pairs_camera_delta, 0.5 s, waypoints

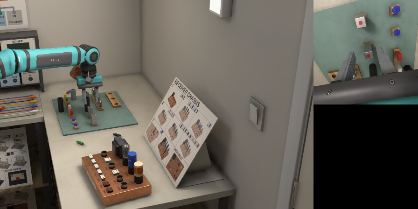R -307 -18 2021, 0 91 42, -94 14 -30, 43. Base. Camera 948, 0 -91 -42

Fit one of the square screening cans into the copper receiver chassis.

position x=-10 y=+4 z=+28 rotation rx=+0.4 ry=+0.5 rz=+0.1 | base forward=+0 left=+0 turn_left=+0.0
